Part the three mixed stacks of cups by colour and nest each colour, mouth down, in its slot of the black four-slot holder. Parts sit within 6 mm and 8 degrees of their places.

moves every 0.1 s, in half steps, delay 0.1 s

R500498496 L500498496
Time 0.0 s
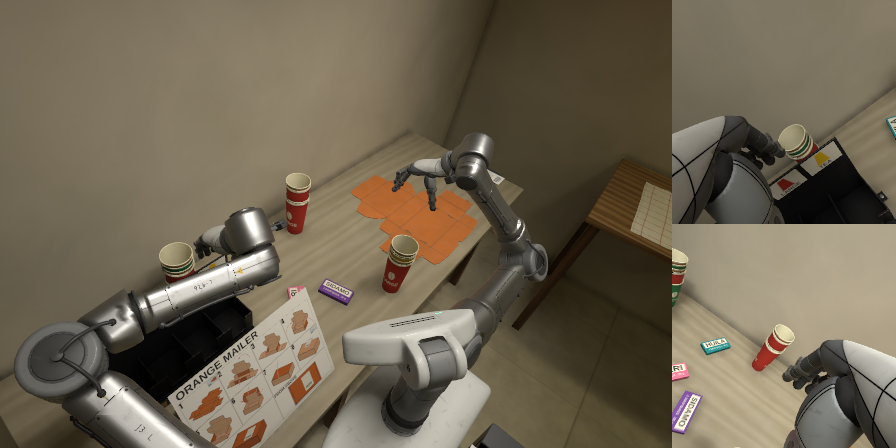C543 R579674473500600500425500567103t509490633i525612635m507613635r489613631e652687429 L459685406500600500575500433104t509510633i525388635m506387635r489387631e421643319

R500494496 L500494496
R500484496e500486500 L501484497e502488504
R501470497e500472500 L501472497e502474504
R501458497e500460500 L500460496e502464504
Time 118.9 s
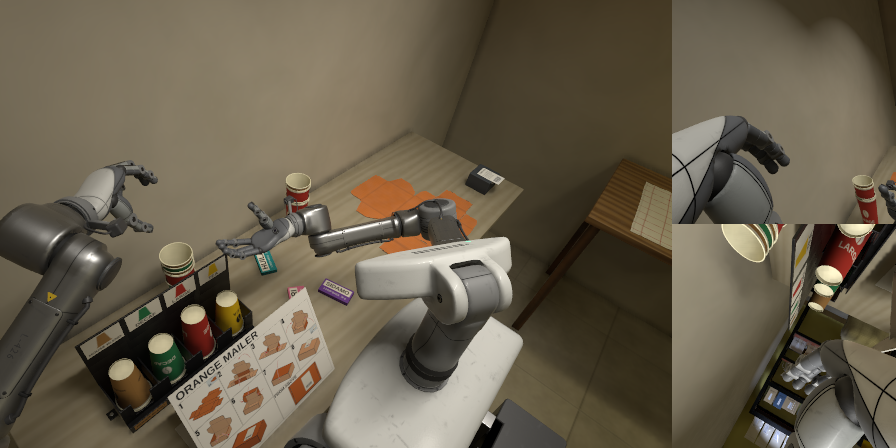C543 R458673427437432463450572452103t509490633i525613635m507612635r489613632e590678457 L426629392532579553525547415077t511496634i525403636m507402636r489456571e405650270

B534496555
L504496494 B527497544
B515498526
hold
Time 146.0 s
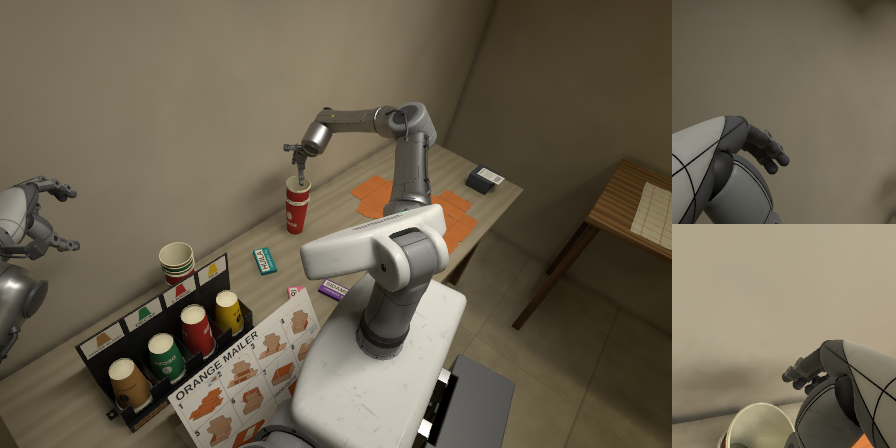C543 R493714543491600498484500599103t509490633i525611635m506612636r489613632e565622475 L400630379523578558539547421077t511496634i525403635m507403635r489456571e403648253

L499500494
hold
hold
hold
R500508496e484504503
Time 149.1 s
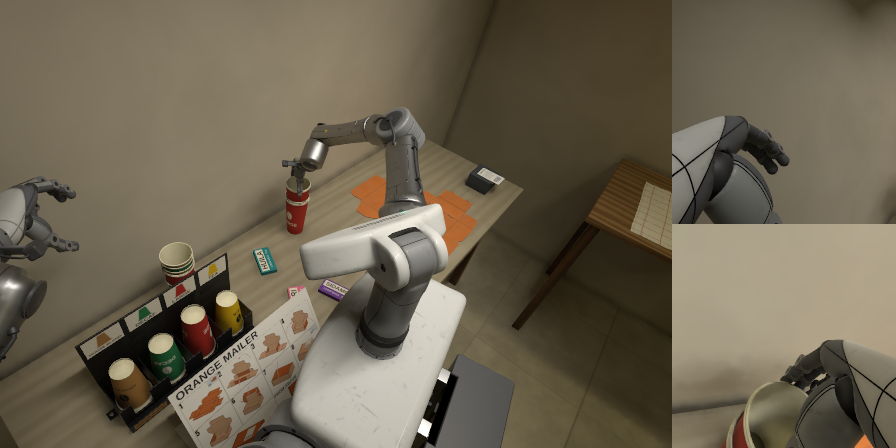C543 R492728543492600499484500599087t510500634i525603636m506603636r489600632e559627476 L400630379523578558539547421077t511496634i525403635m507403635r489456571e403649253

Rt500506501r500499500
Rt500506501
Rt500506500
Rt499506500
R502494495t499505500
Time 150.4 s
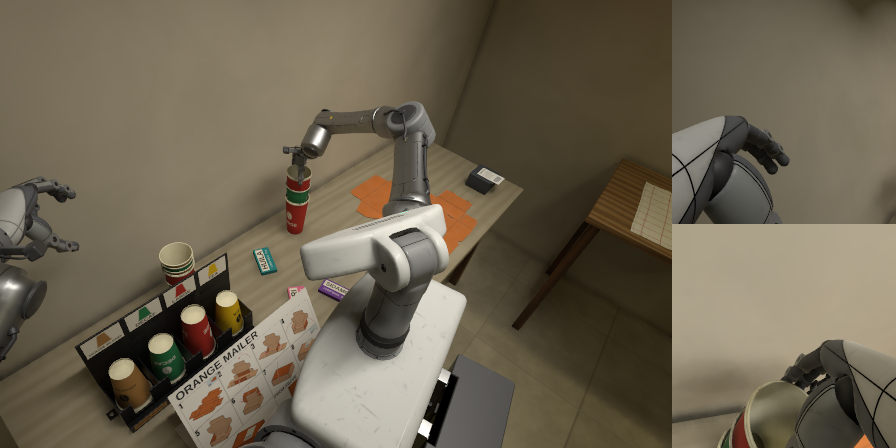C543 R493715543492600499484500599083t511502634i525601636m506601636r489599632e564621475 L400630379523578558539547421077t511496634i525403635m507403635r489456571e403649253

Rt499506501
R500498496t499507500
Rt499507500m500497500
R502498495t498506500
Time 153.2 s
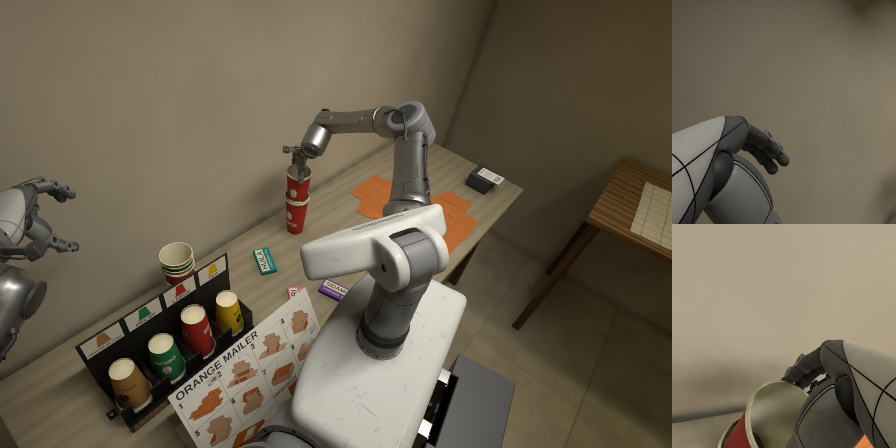C543 R493715543492600499484500599082t511502634i525601636m507601636r489599632e564621475 L400630379523578558539547421077t511496634i525403635m507403635r489456571e403649253

Rt496507500i500496500m500497500
Rt496507500
R500494496t496507500 Lt500501500i500498500m500498500
R502484495t496507500 Lt499505500i500495500m500495500
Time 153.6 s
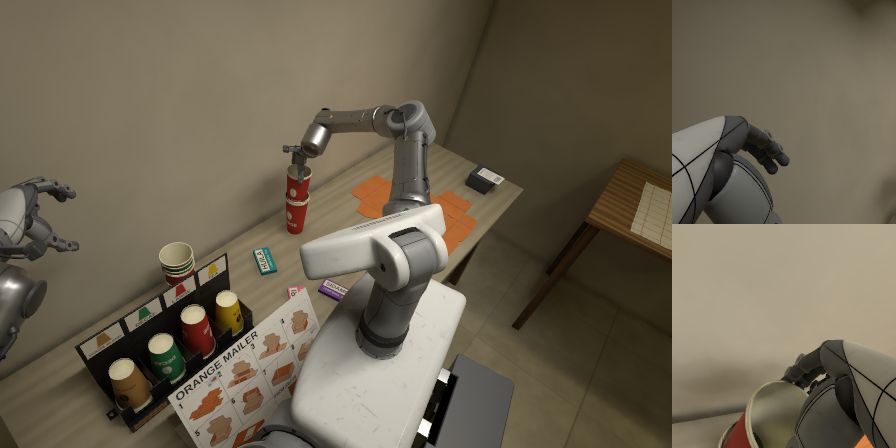C543 R492715543492600499484500599081t511502634i525600635m507600636r489599632e564621475 L400630379523578558539547421077t511496634i525403635m507402635r489456571e403649253

R501468497t496507500 Lt499508500i500492500m500492500
R501442497t496507500 L505496496t498510500i500491500m500490500
R501416497t496507500 Lt499509499i500494501m500490500
R502392495t496507500
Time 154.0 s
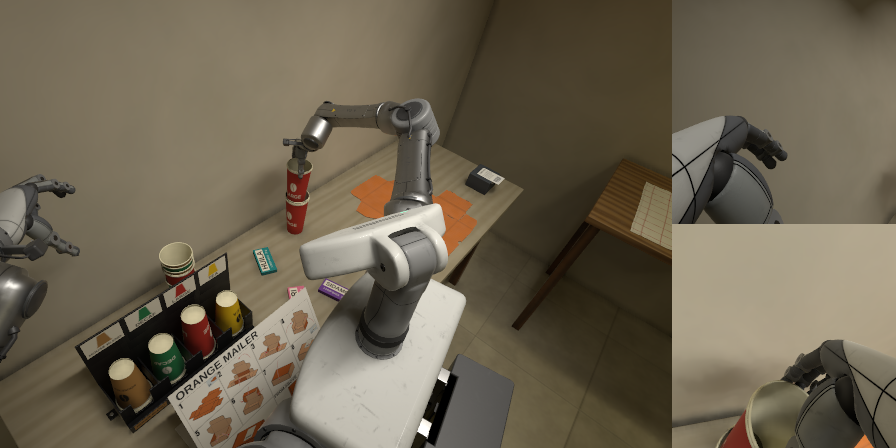C543 R492704543492600499484500599081t511503634i525600635m507600636r489599632e568618474 L400630379523578558539547421101t509508634i526391635m507390635r489456571e403648253

R500378496498500501500t496507500 Li500497499
R497380488496502500500t496507500 Lt500501500i500497499
R491394480490502498500t496507500
R478418462479506497500t496507500
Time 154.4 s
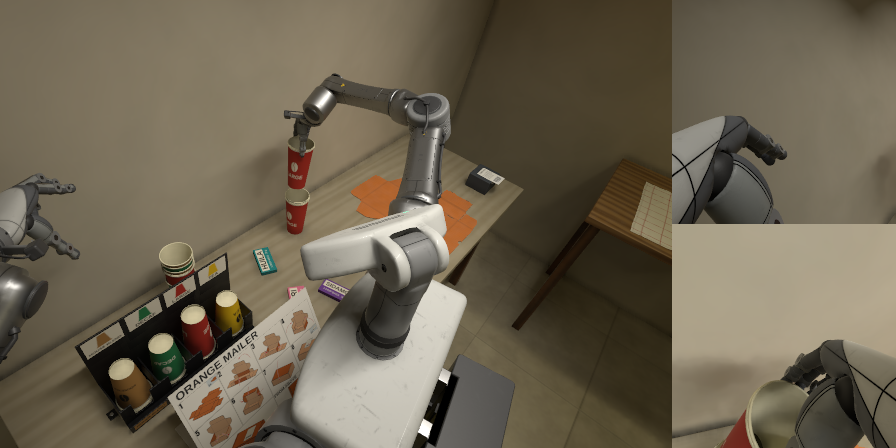C543 R492680541491600496485503599081t511503634i525600635m507600636r489599632e573612471 L400630379523578558539547421104t509510633i525390636m507388635r489456571e403648253

R464442441469510494500t496506500e455480503
R453468420457514493500t496506500
R446484406449518495500t496506500
R442496397445518494500t496507500i500496501m500496500
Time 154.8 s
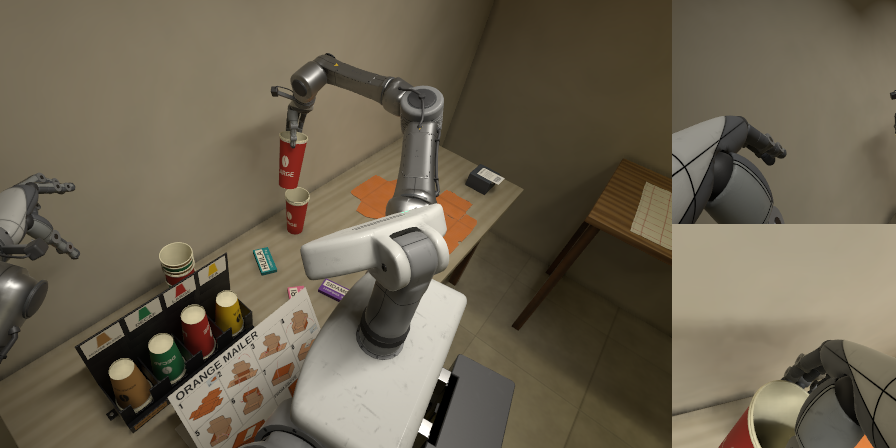C543 R483672525493595469495531595080t511503634i525599635m507600636r489599632e564609472 L400630379523578558540547421104t509510633i526389635m507388635r489456571e403648253

R444498396444518497500t496507500
R444500396443518500500t496507500
R446500395443520500500t496508500i500497500
R445502393444520502500t496508500e450522505
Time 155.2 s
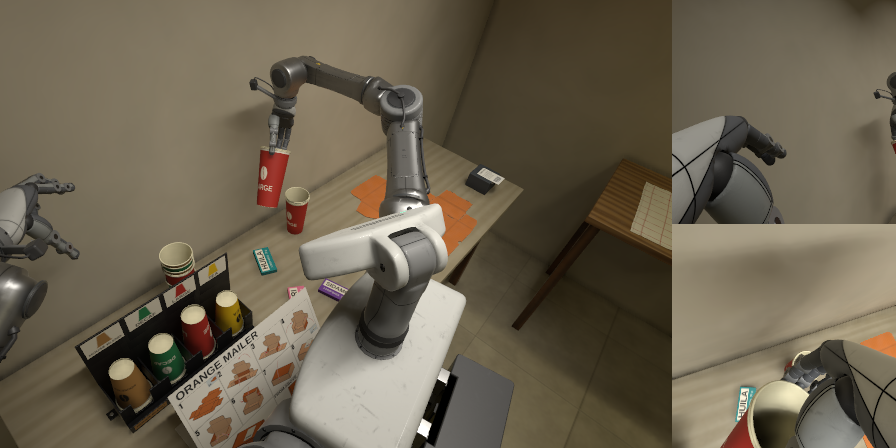C543 R470671503487575436507566575080t511503634i526599636m507600636r489599632e553612474 L400630379523578558539547421104t509510633i526389635m507388635r489456571e403648253

R445502393443518504500t496507500e460526505
R447502392442518509500t496507500e473534508
R447504392443520511500t496507500e482536508
R448506392443520511500t496507500
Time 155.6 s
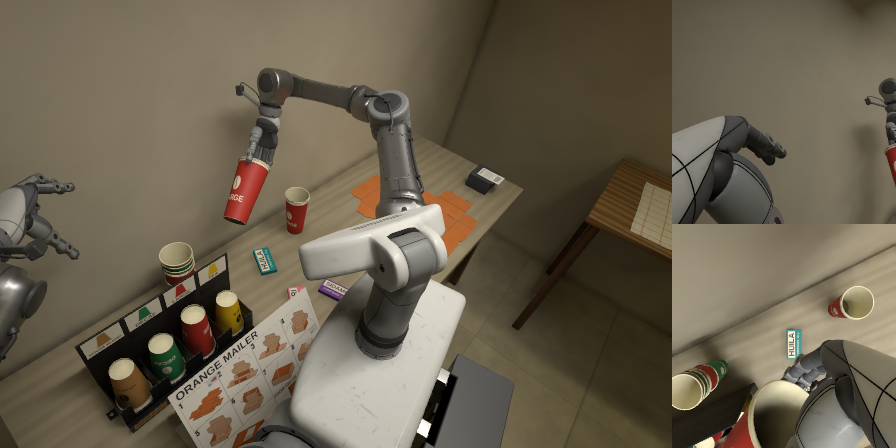C543 R458670480474544414510590543080t511503634i526599636m507600636r489599632e549617475 L400630379523578558540547421104t509510633i526389635m507388635r489456571e403648253

R448508390444520512500t496507500
R448508390445520514500t496507500
R447506388447520518500t496507500
R447506388446520520500t496507500e499550507
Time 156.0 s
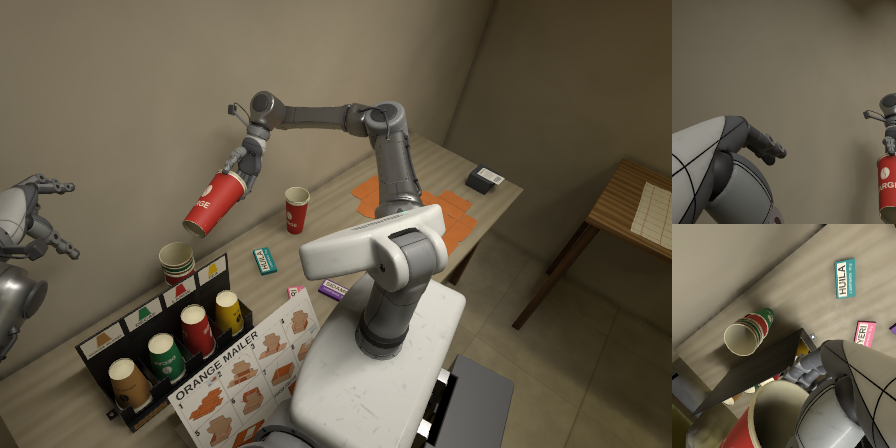C543 R446670458460506409503600505080t511503634i526599636m507600636r489599632e550626477 L400630379523578558539547421104t509510633i526389635m507388635r489456571e403648253

R446508386446522520500t496507500
R446510386446522522500t496507500
R445508384447522524500t496507500
R445508384450520525500t496507500e475606498
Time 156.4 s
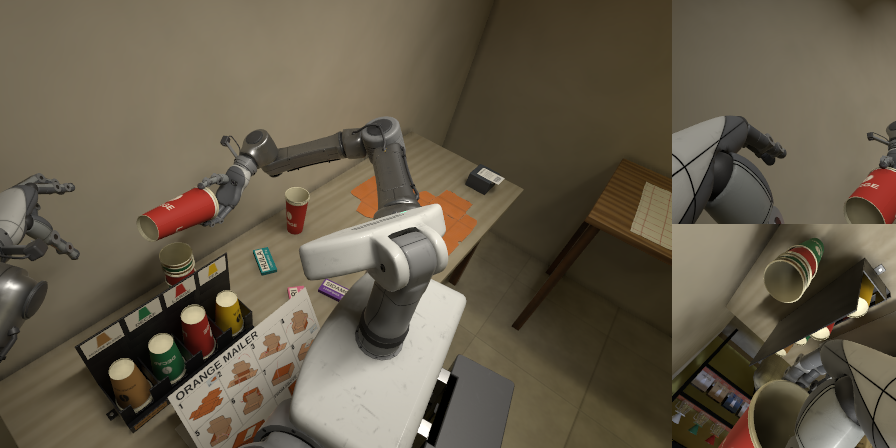C543 R433669435451465420484594469080t511503634i526599636m507600636r489599632e549640478 L400630379523578558539547421104t509510633i526389635m507388635r489456571e403648253

R445508384452520524500t496507500e469624490
R449508393456520524500t496507500e467636480
R458508409462518522500t496507500
R473506435472512515500t496507500
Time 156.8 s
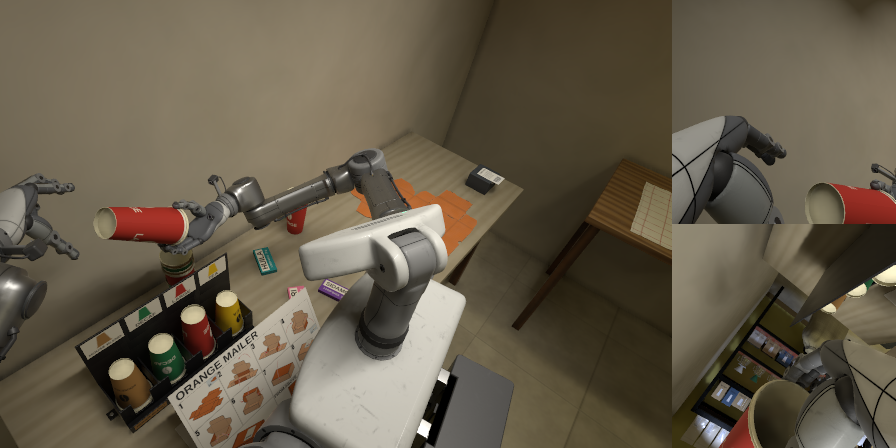C543 R422668415452435442463576446080t511503634i526599636m507600636r489599632e543665474 L400630379523578558540547421104t509510633i526389635m507388635r489456571e403648253

R484504459482508508500t496507500
R493502479t496507500
Rt496507500
R503502497t496507500
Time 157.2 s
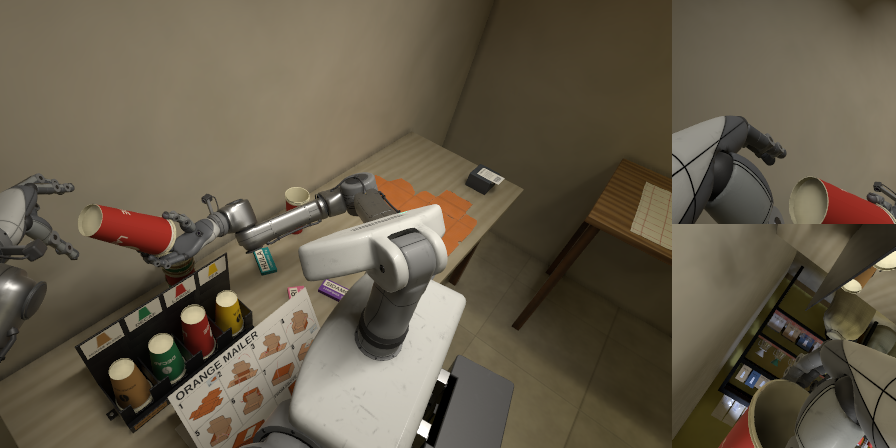C543 R420668410453428449458570442080t511503634i526599636m507600636r489599632e541675471 L400630378523578558539547421104t509510633i526389635m507388635r489456571e403648253

Rt496507500
Rt496507500
Rt496507500
Rt496507500
R502500499t496507500 L504498500
Rt496507500i499497501
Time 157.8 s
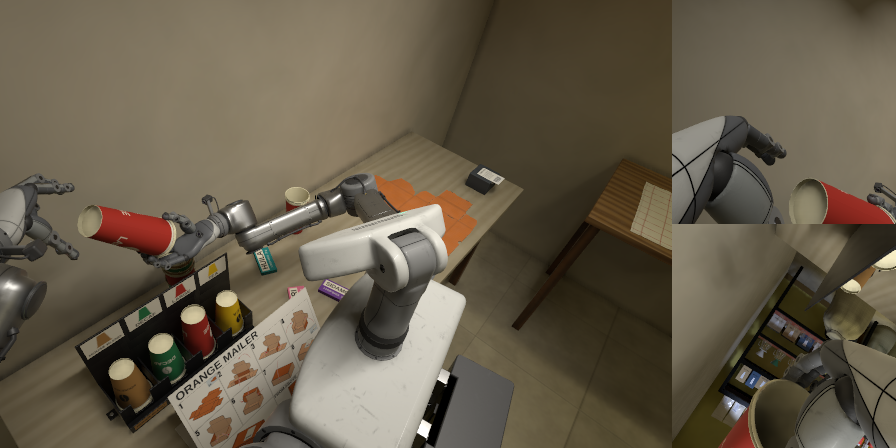C543 R420669410452429449458570442080t511503634i526599636m507600636r489599632e541675471 L400630378523578558540547421104t509510633i526389635m507388635r489456571e403648253

Rt496507500
Rt496507500i499496500
Rt496507500
Rt496507500
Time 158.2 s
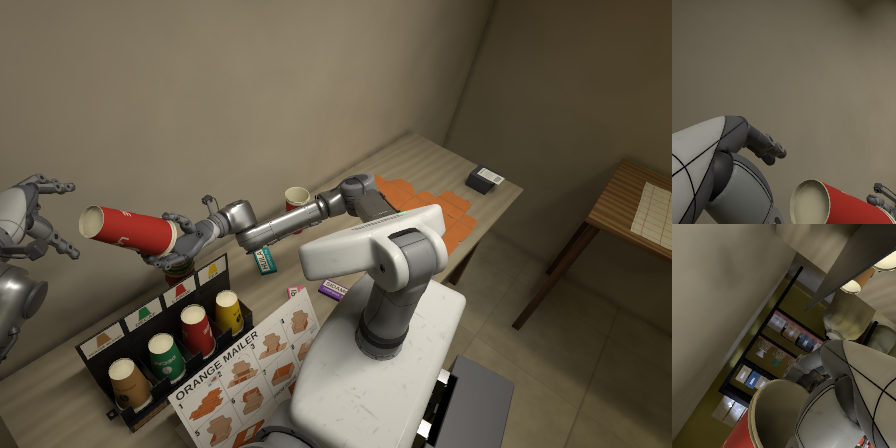C543 R420669410452429449458570442080t511503634i526599636m507600636r489599632e541675471 L400630379523578558540547421104t509510633i526389635m507388635r489456571e403648253

Rt496507500 Lt500498501i500499500m500502500
Rt496508500 L505506506500502500500t501494501i500503500m500505500
Rt496508500 L507514516498506501500t501491500i500507500m500508500
Rt496508500 L513524529498508501500t501491500i500509500m500510500
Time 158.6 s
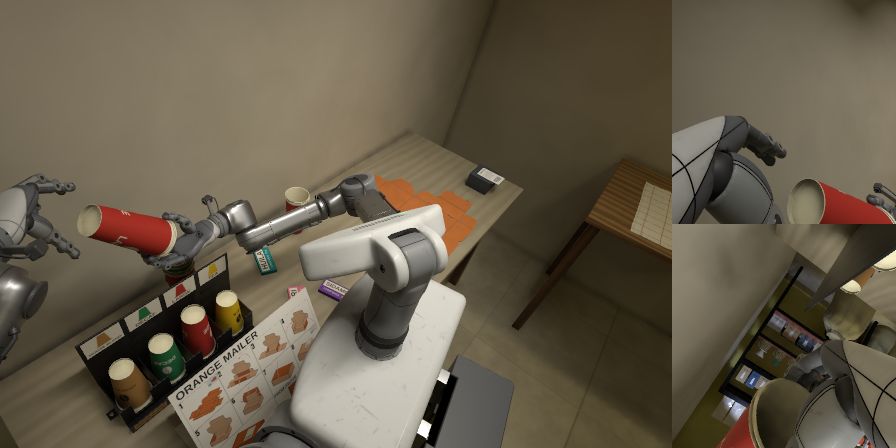C543 R420669410452429449458570442080t511503634i525599635m507600636r489599632e541675471 L400631380523578557539547420099t509506634i525392636m507391635r489456571e403649255

Rt496508500r501500500 L518532534496508502500t501494499i500509500m500510500
Rt496507500 L521534532t501495499i500510500m500511500
Rt496507500 L522532525t501493500i500510500m500511500
Rt496507500 L519524518t501491500i500510500m500511500
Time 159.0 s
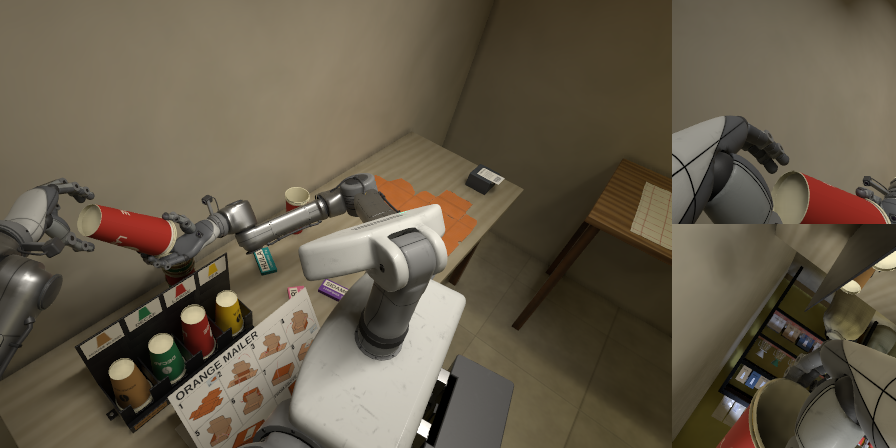C543 R420669411452429449458570442080t511503634i525599635m507600636r490599632e541675471 L404638387525580555535545418075t511496634i525405636m507405635r489456571e402653260

Rt496508500 L514518511t502490500i500510500m500510500
R503498497t496508500r499500500 L509508505t502489500i500504500m500505500
Rt496507500 Lt500501500m501500500
Rt496507500 Lt500496500i500502499m500502499r500500499
